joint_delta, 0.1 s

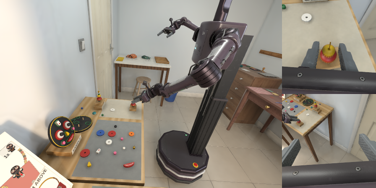R joints 94 127 -70 117 -59 52 -118, 355 -431 488, 63 61 -47, 70 -71 2, 110. L joints 56 52 -109 102 19 -41 -99, 538 171 76, 79 -14 -60, -18 -98 0, 36. Torso joints 830. Base. Camera 469 969 566, 3 -88 -47, -99 -8 9

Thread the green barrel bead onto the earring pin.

R500500500500500500500500 L509513507523485491501500 B500500500
